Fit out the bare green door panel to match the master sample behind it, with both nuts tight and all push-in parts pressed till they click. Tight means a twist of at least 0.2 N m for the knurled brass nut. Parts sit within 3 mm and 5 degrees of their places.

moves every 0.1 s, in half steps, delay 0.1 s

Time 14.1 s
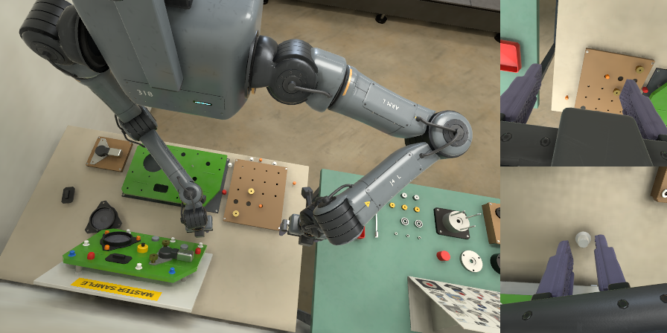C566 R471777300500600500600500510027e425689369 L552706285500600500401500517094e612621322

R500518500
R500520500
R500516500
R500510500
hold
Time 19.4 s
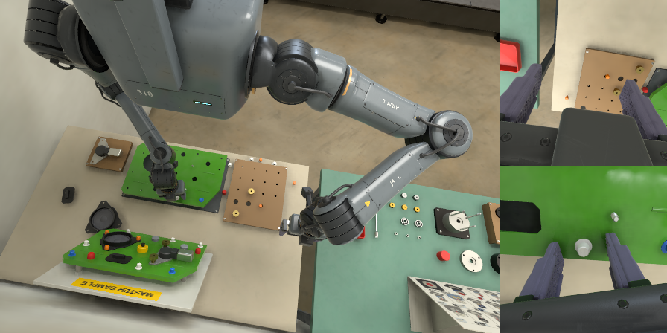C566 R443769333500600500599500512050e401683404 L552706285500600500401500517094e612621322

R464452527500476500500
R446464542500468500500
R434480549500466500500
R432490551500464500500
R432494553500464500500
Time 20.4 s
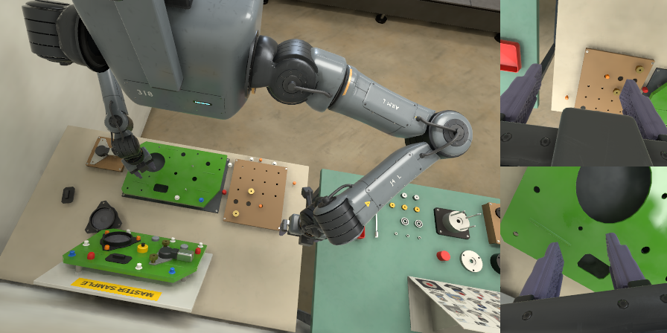C566 R410759358501600500573500568050e392658434 L552706285500600500401500517094e612621322

R432498553502466500500
R432498553502466500500
R430496551500466500500
R432496551500466500500
R439498544500468500500e479460514
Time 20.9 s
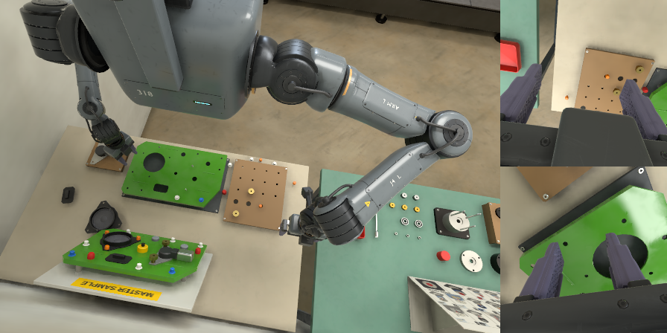C566 R392758371500600500550500587050e382647438 L552706285500600500401500517094e612621322

R449500538500474500500e571492533
R453506539500476500500e602512530
R450518545500472500500e554506514
R447526538500472502500e508502502
R468532524500480502500e495508495
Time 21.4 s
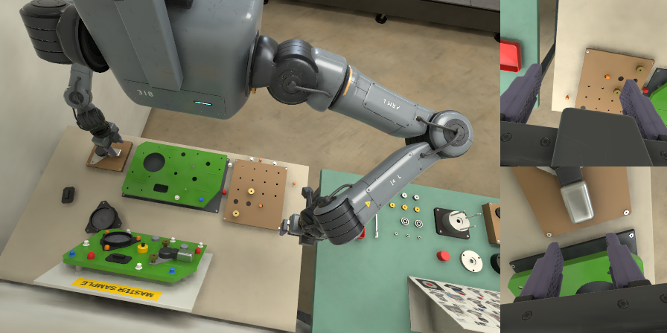C566 R377760383500600500524500597050e392644444 L552706285500600500401500517094e612621322

R490532508500490500500
R500518500
hold
hold
hold
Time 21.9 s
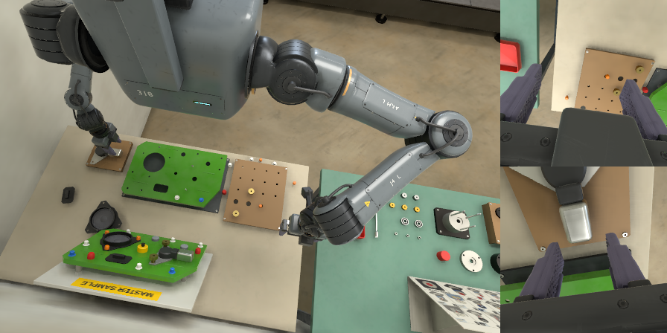C566 R374765385500600500517500598050e391646442 L552706285500600500401500517094e612621322

R500492500
R502486500500498500500
R500498500
R500512500
R500510498
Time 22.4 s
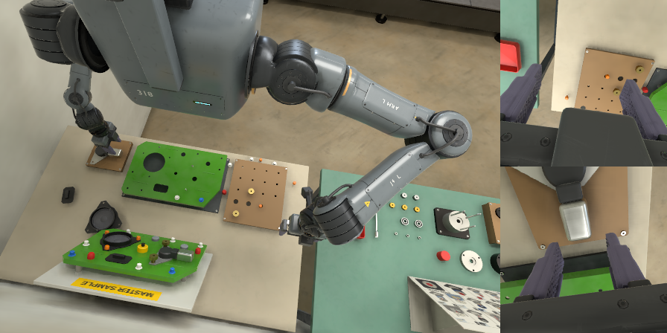C566 R375764385500600500516500599050e391645443 L552706285500600500401500517094e612621322

hold
hold
hold
R500492500
R500486500
R500498502
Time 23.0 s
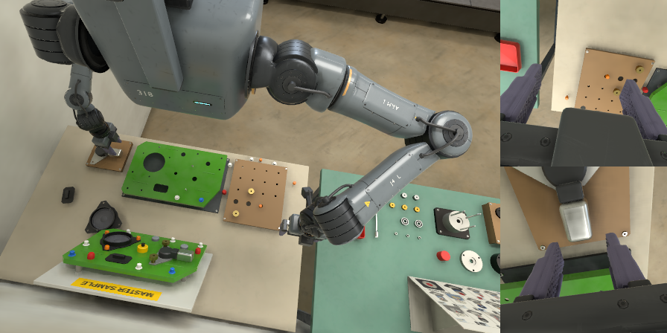C566 R375764384500600500516500599050e391645443 L552706285500600500401500517094e612621322

R500512500
R500510500
hold
hold
hold
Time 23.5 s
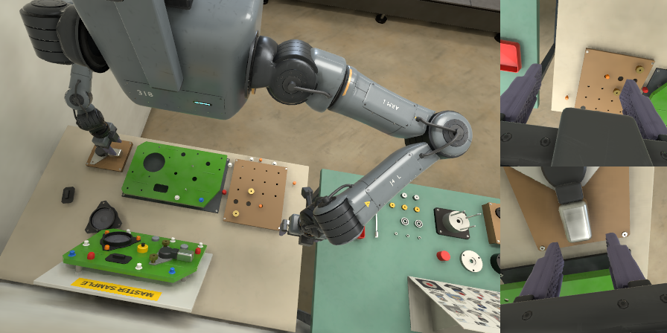C566 R375765385500600500516500599050e390645442 L552706285500600500401500517094e612621322

R482502480500514500476
R463502462500528500500
R453500451500534500500
R453502453502536500500e499550465
R453502451502538500500
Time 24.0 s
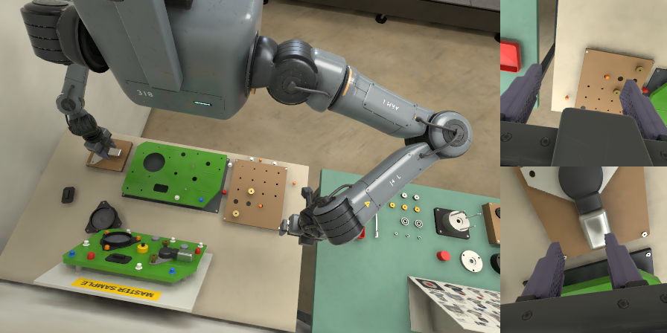C566 R368765378500600500533500594041e389652438 L552706285500600500401500517094e611621322

R454502449500538500500
R451502451500536500500
R453502453500536500500
R453502451500536500500
R453502451500536500500
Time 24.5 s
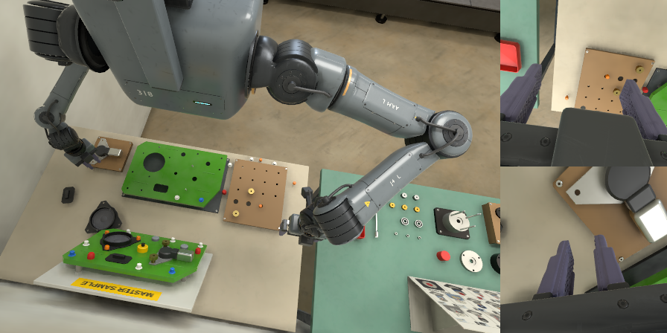C566 R354766363500600500567500574026e387667423 L552706285500600500401500517094e612621322

R451500451500536500500
R453500451500536500500
R451502451502538500500
R453502451502538500500e487530438
R453504451500536500500e487526438
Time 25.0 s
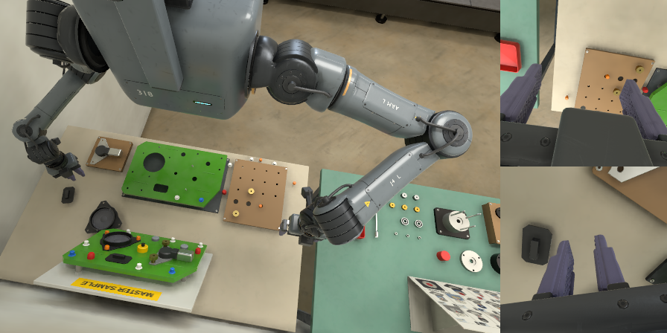C566 R342766351500600500587500549026e382674411 L552706285500600500401500517094e612621322

R455510454500536500500
R454516456500536500500
R460524459500534502500
R475534474500526502500
R490536490500514500500
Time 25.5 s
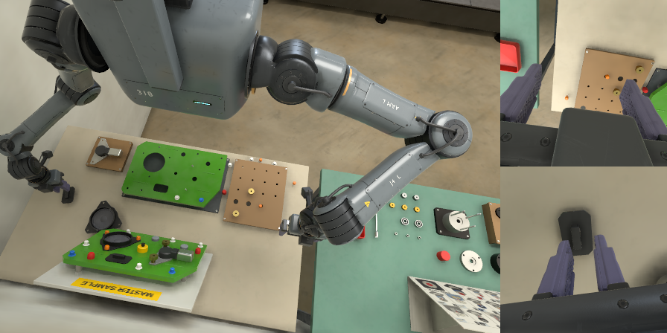C566 R328771337500600500599500514026e377680392 L552706285500600500401500517094e612621322

R496524499500506500500
hold
hold
R502500500
R502502500
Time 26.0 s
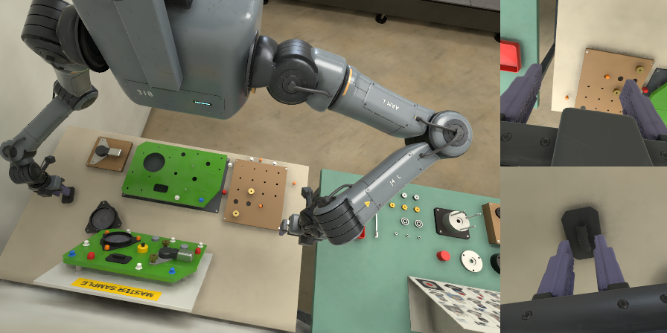C566 R327775336500600500600500509026e377680391 L552706285500600500401500517094e612621322

R502514500
R502526502500498500500
R502526502
R500522500
R498516500
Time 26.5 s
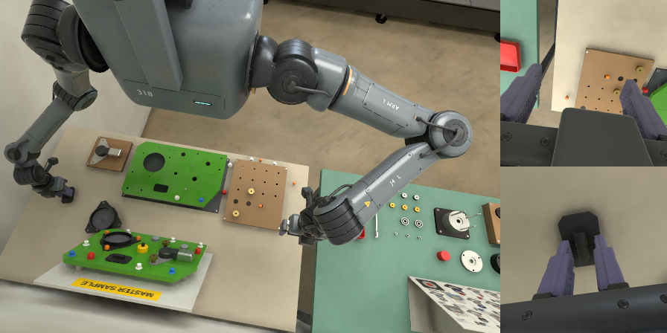C566 R328780337500600500599500510026e376680390 L552706285500600500401500517094e612621322

R500510500
R500504500
hold
hold
R500500500500500500473
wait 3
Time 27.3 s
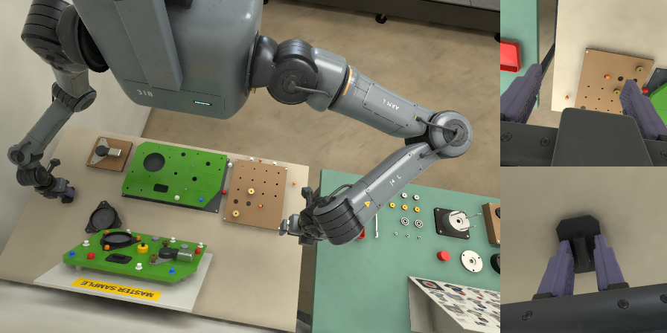C566 R328782337500600500599500510026e376680389 L552706285500600500401500517094e611621322

hold
hold
hold
hold
R502484500500496500500
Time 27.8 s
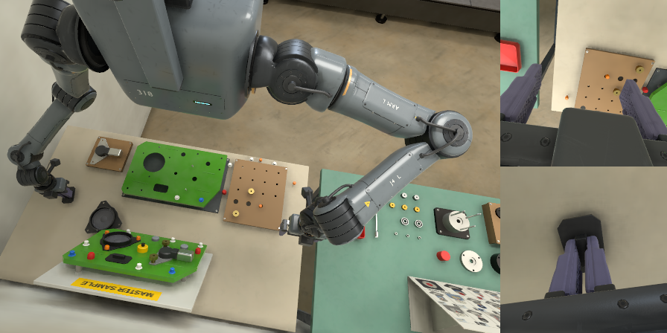C566 R328782337500600500599500510011e376680389 L552706285500600500401500517094e612621322

R508454500500492500500
R530440502500482500500
R563448503500472500500
R587462504500466500500e544502544
R597476504500464498500
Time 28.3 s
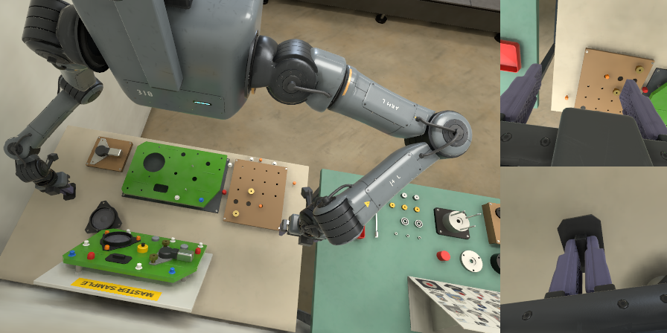C566 R337770337499600500596501527011e380680397 L552706285500600500401500517094e611621322

R599484505500464498500
R599486505500464500500
R601486507500464500500
R601486505500464498500
R597486504500464498500
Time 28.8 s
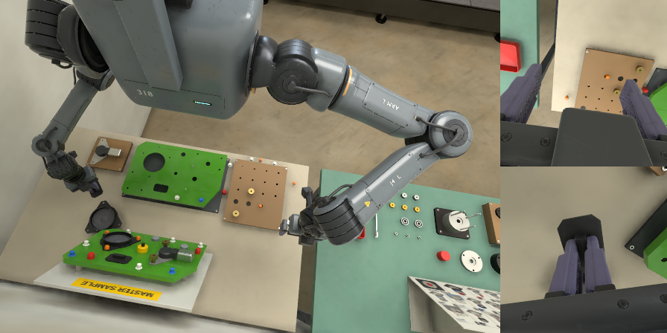C566 R365765339500600500581500558011e389678409 L552706285500600500401500517094e611621322

R597486504500464500500
R597488506500466500500e506482530
R599486505500466498500
R599486505500464498500
R597486504498464500500
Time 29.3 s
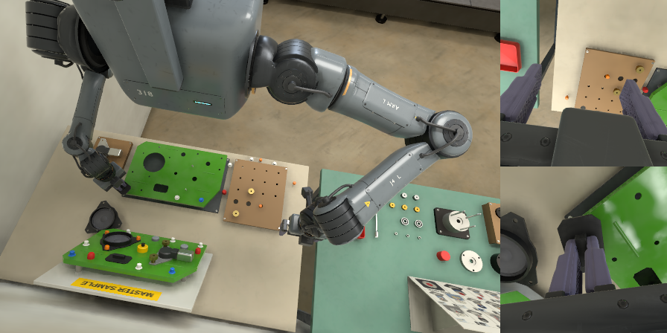C566 R393761340500600500557500582011e391673417 L552706285500600500401500517094e611621322

R597486504498466500500
R599488505500464500500
R595498504500464498500
R589510503500468498500
R567524504500474498500
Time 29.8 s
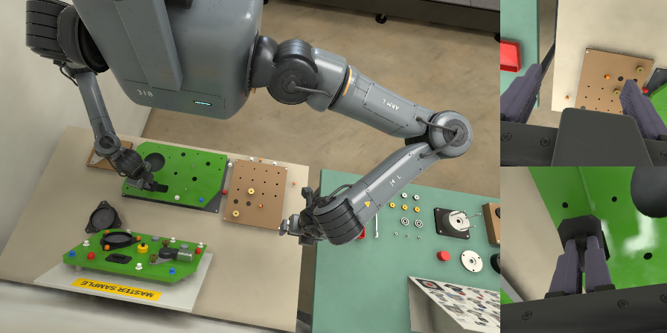C566 R419759341500600500526500596011e378671413 L552706285500600500401500517094e611621322

R532532503500484500500
R507528504
hold
hold
hold
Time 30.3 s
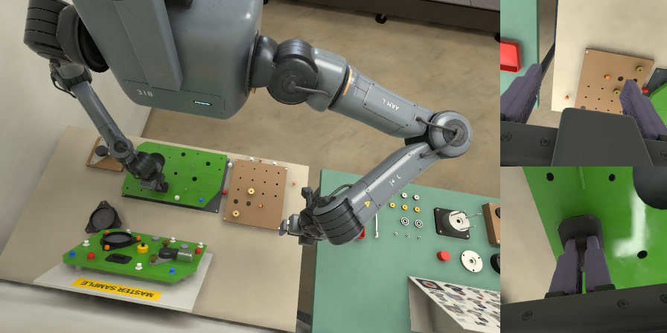C566 R426765342500600500517500599011e373673404 L552706285500600500401500517094e611621322

hold
R500510498498498498500
R502518498
R500518500
R500514500
R500512500
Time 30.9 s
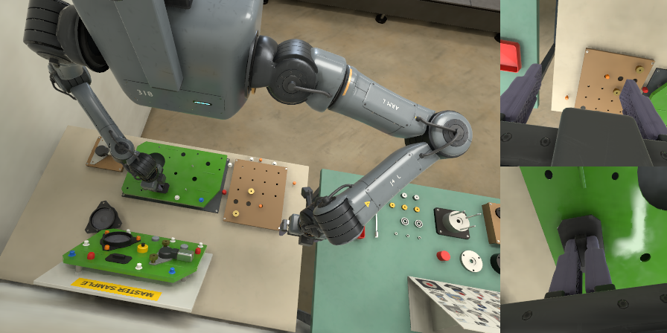C566 R426768342501600500516500599011e372674402 L552706285500600500401500517094e612621322

R500512500
R500512500
R500512498
R500510498
R500512498
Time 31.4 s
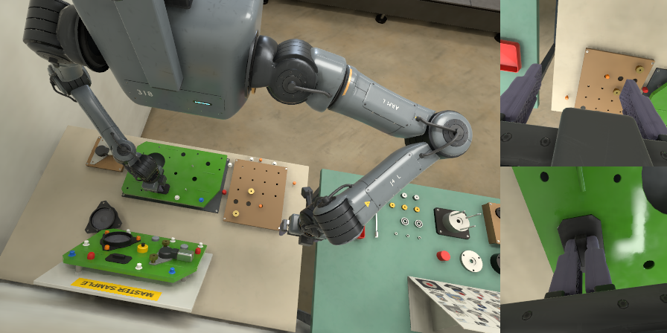C566 R426771342501600500516500599011e372674401 L552706285500600500401500517094e611621322

hold
hold
R500506498500500500540
R500502500
R500500500
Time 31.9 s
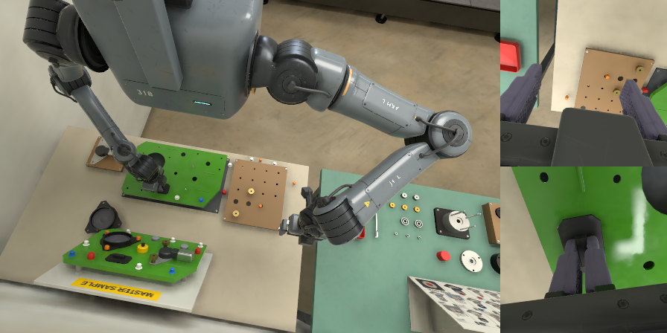C566 R426771342500600500516500599011e372675401 L552706285500600500401500517094e611621322

hold
hold
hold
hold
R500496500
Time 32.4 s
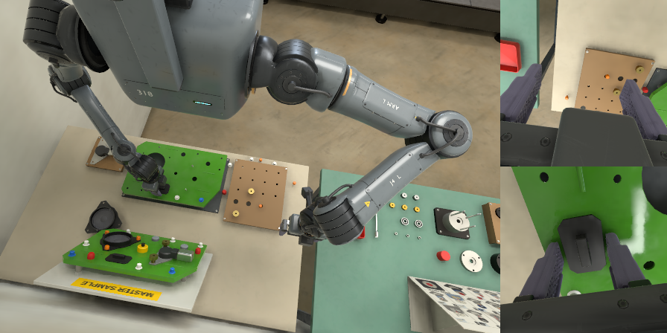C566 R426771342500600500516500599051e372674401 L552706285500600500401500517094e612621322

R500480500500508500500
R498464502500518500500
R492466507500526500500
R488474510500534500500
R485480511500538500500
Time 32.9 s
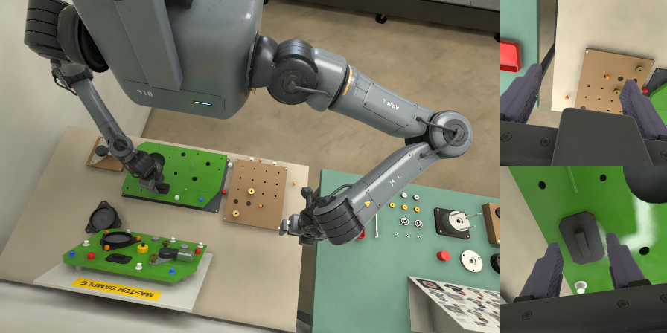C566 R425765343501600500531500595051e373673406 L552706285500600500401500517094e612621322

R483484515500536500500
R480488518500536500500
R478490518500538500500
R478492518500538500500
R478494518500536500500
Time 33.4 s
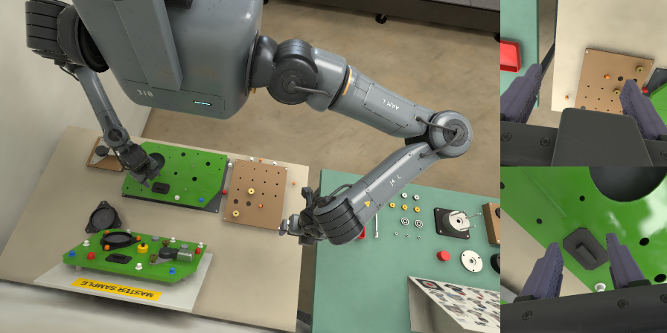C566 R419761348501600500566500575051e378667419 L552706285500600500401500517094e612621322

R477496520500536500500
R477496520500536502500
R478496518500536502500
R478498518500538500500
R477498520500538500500
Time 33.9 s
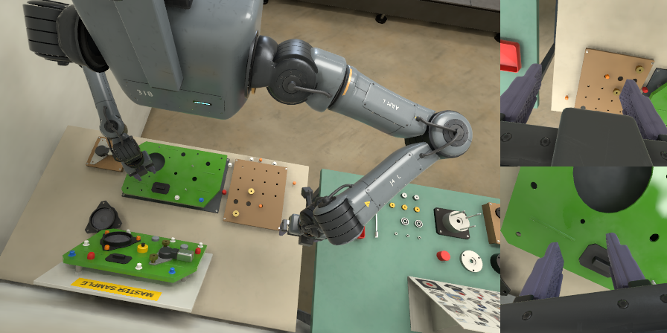C566 R413759353500600499586500551051e382662426 L552706285500600500401500517094e612621322

R477498520500536500500e544484532
R476498517500536500500
R478500518500536500500
R477498520500536500500
R477498520500538500500
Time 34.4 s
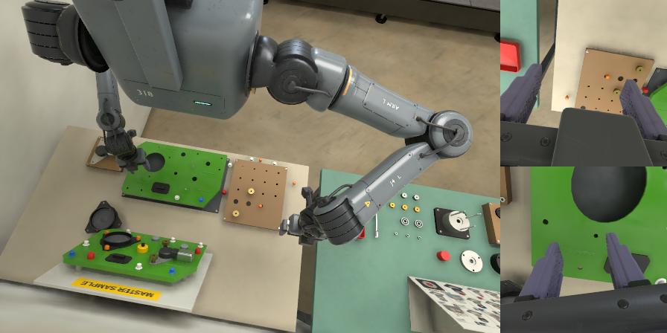C566 R406759359501600499599499514051e398658436 L552706285500600500401500517094e612621322

R478498518502538500500
R478498518502536500500
R477498520500536502500
R477500520500536502500
R476498517500536500500
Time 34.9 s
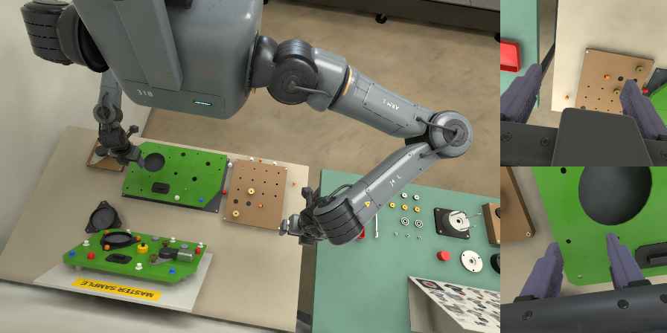C566 R400759364500600500598500478051e412655439 L552706285500600500401500517094e612621322

R478498518500538500500
R477498520500538500500
R477498520500536500500
R478498518500536500500
R477500520500536500500
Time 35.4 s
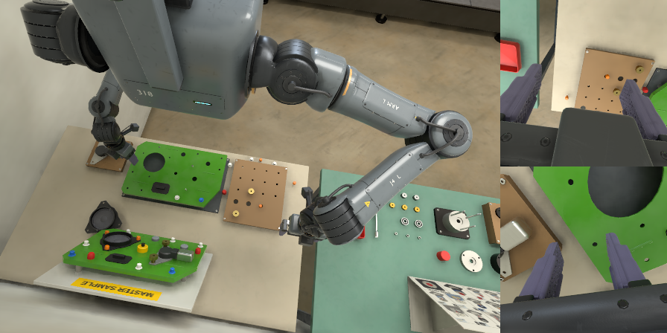C566 R394758369500600499585500448051e424656437 L552706285500600500401500517094e612621322

R477500520500536500500
R476498517502536500500
R478498518502538500500
R477498520500538500500
R477500520500536500500e501504496
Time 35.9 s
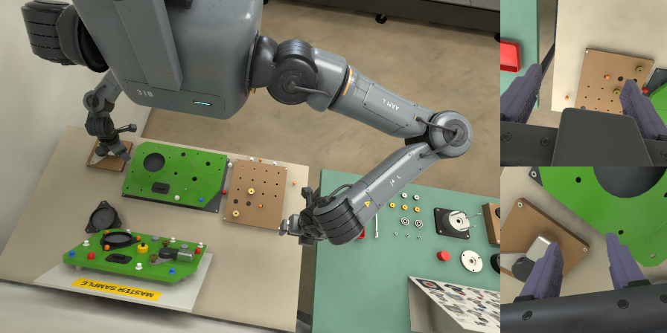C566 R387758375500600500558500419051e436659431 L552706285500600500401500517094e612621322

R475500519500536500500e487502503
R475500519500536500500e499508494
R480502518500536500500e497508495
R478502518500538500500e487504501
R475502519502538500500e493506496
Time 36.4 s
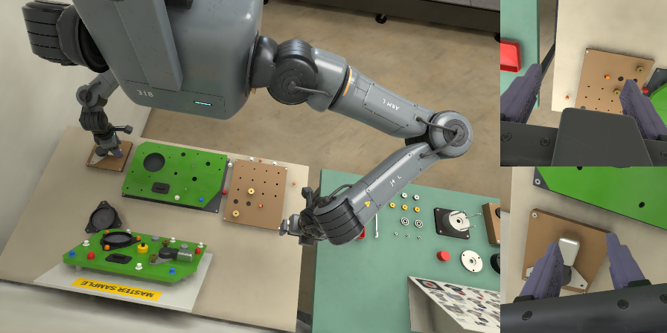C566 R381758380500600500526500403051e433660431 L552706285500600500401500517094e612621322

R478506518500536500500
R480510516500536500500
R480514516500536500500e501514488
R485520513500534500500e485506501
R490526508502526500500e485502503
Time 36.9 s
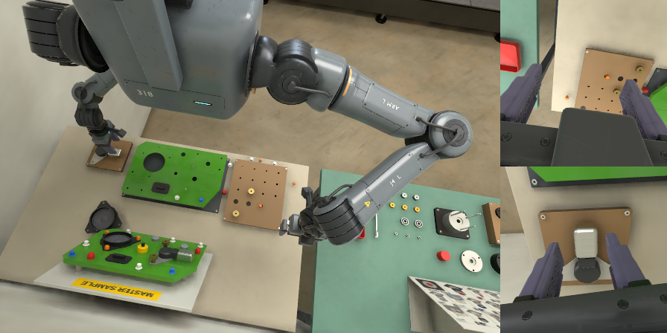C566 R375761384500600500491500400051e432663429 L552706285500600500401500517094e612621322

R495528503502516500500
R500518500500508500500
hold
hold
hold
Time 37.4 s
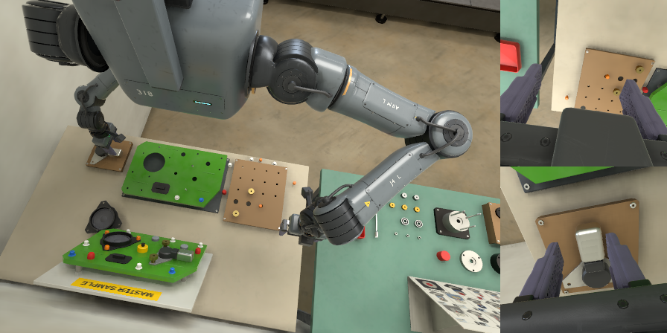C566 R374765385500600500483500401051e432664428 L552706285500600500401500517094e611621322

R500498500500484500500
R498498500502466500500
R496496501502462500500
R498496500502462498500
R498496500502462498500
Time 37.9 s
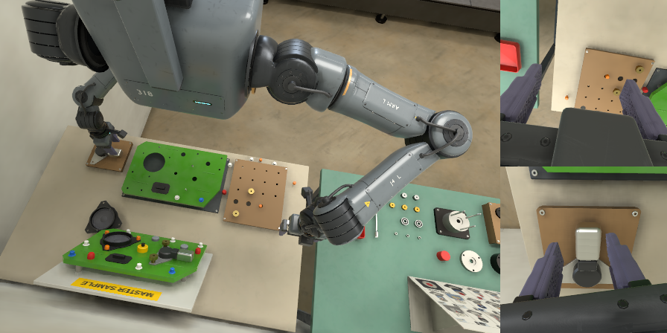C566 R374765385500600501507501400051e428662431 L552706285500600500401500517094e611621322

R496496499502462500500
R498496502502464500500
R498496502504464499500
R496496499504462499500
R498496500502462498500
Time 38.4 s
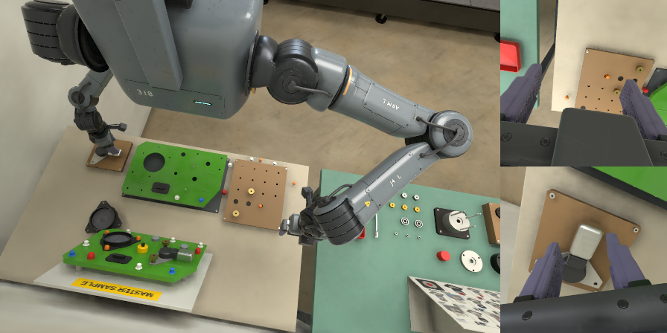C566 R373763385499600505546505411051e418658436 L552706285500600500401500517094e612621322

R498496500502462498500
R496496499502462500500
R496494499502464500500
R498496502502464498500
R498496500502462498500
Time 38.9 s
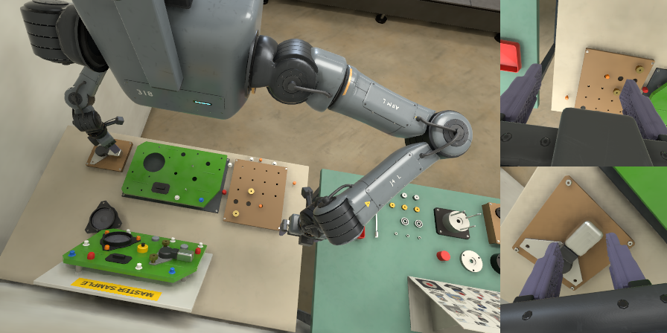C566 R373762385498600506572506431051e411655439 L552706285500600500401500517094e611621322

R496496501502462500500
R496496501502464500500
R498496500502464498500
R498496500502462498500
R498496500502462498500
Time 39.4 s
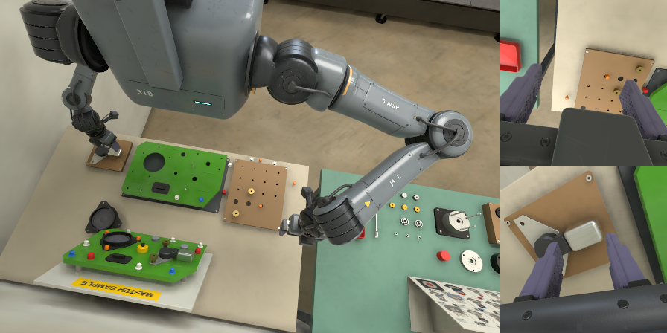C566 R372761385496600508593507465051e399649442 L552706285500600500401500517094e611621322

R496496499502462500500
R496496499502464500500
R496496501504464499500
R496496499502462498500
R496496499502462500500
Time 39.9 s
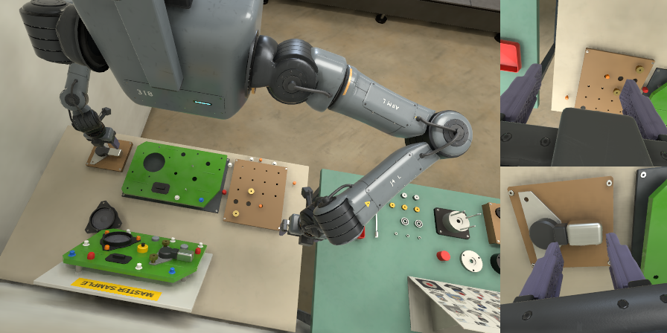C566 R371760385494599508600507497051e391646442 L552706285500600500401500517094e611621322

R496496501502464500500
R496496499502464498500e482490500
R496498499502462498500e502498502
R496500499502462500500e510502502
R494500499502464500500e508502502
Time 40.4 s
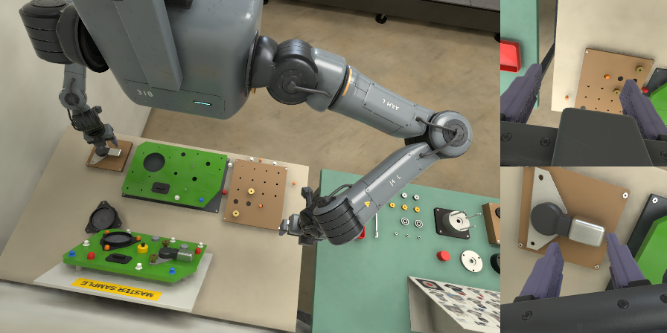C566 R370759384491599507593506536051e386643442 L552706285500600500401500517094e612621322

R496502499502464500500e506500501
R496504499502462500500e506502499
R498504500504462499500e504502501
R498504498504462499500e504502501
R498504500502462500500e506500501
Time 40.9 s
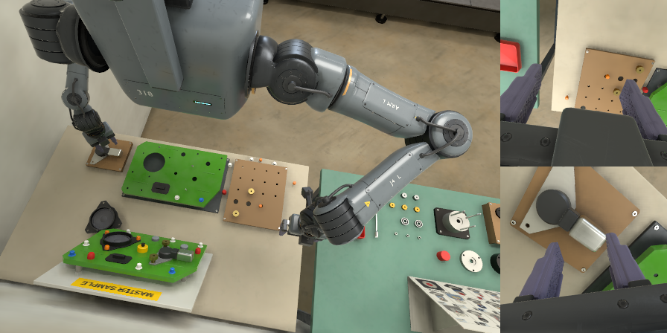C566 R369760384489599507574504567051e387643442 L552706285500600500401500517094e612621322

R500506500502464500500e507500504
R500506500502464500500e506502501
R500504498502462498500e506500501
R500504500502462498500e506500501
R498504500502464500500e506500501
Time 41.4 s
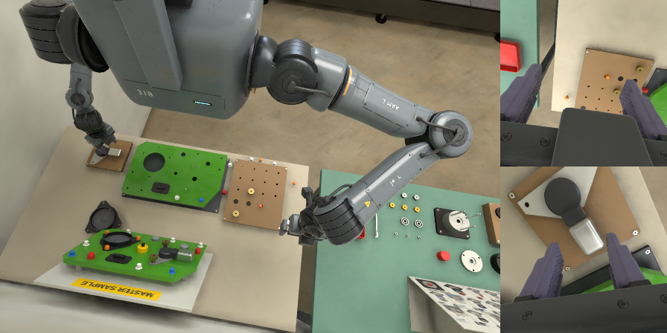C566 R369761384487599504548502588051e389643443 L552706285500600500401500517094e612621322

R498504500502464500500e506500501
R500506500502464500500e502500500
R500514500502472500500
R500520500502480500500
hold
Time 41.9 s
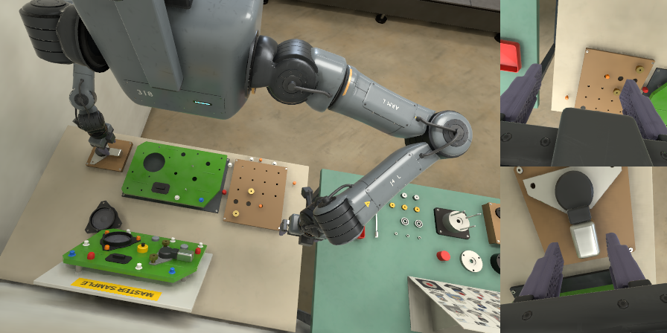C566 R368765384486599502517500599051e387644442 L552706285500600500401500517094e612621322

R500504500
hold
hold
R496496499502500490500
R493494503506502483500e490514490
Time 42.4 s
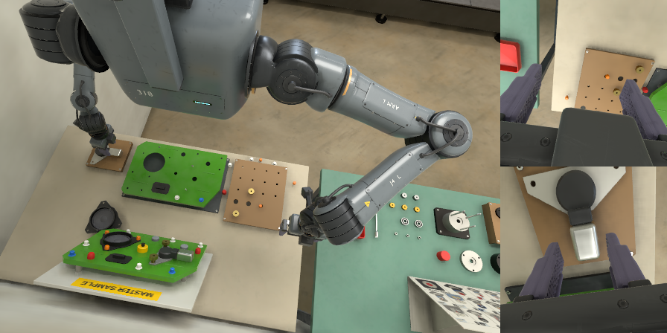C566 R368765384489599503516499599051e387644442 L552706285500600500401500517094e611621322

R491502502505502487500
R500514502504500493500
R500512502
R500504500
hold
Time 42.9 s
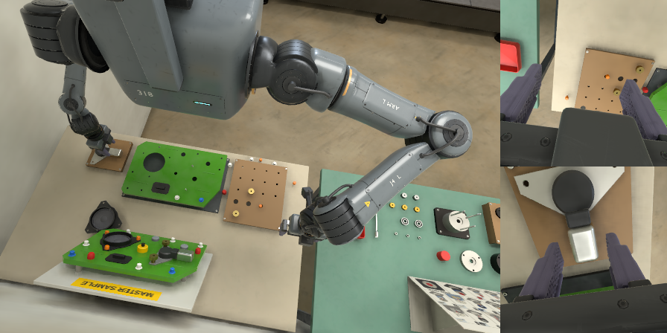C566 R367767385495600506517495598051e385647439 L552706285500600500401500517094e612621322

hold
R498510500498502502500
R498522500
R500538500
R500546498
